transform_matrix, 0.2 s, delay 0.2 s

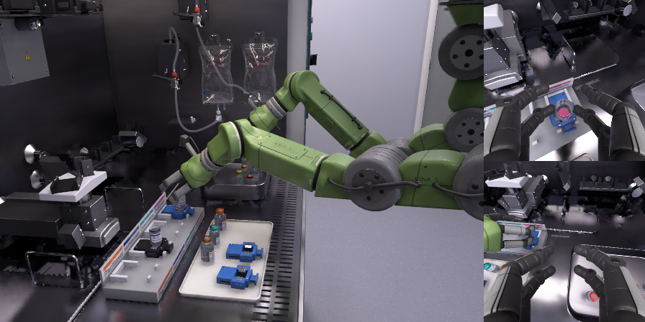R 625 -273 1070, 76 10 -65, 14 -99 0, 30, tips 18 -23 147, 18 23 147, -18 23 147, -18 -23 146. L 743 -131 997, 70 -31 -65, -40 -92 0, 47, tips 18 32 146, 18 -31 147, -18 -22 146, -18 22 146. Base. Camera 421 731 1401, 16 -93 -34, -99 -16 -3
right matrix: 0.640 0.137 0.756 0.625 0.088 -0.991 0.105 -0.273 0.763 -0.001 -0.646 1.070; gripper: 0.030; thumb: 0.018 -0.023 0.147; index: 0.018 0.023 0.147; middle: -0.018 0.023 0.147; ring: -0.018 -0.023 0.146
left matrix: 0.592 -0.402 0.699 0.743 -0.260 -0.916 -0.306 -0.131 0.763 0.000 -0.646 0.997; gripper: 0.047; thumb: 0.018 0.032 0.146; index: 0.018 -0.031 0.147; middle: -0.018 -0.022 0.146; ring: -0.018 0.022 0.146
base: 0.000 0.000 0.000

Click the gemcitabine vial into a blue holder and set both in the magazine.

right matrix: 0.640 0.137 0.756 0.625 0.088 -0.991 0.104 -0.273 0.763 0.000 -0.646 1.070; ring: -0.018 -0.023 0.147
left matrix: 0.605 -0.381 0.699 0.722 -0.202 -0.923 -0.329 -0.115 0.770 0.058 -0.635 1.047; thumb: 0.018 0.031 0.146; middle: -0.018 -0.025 0.146; ring: -0.018 0.025 0.146
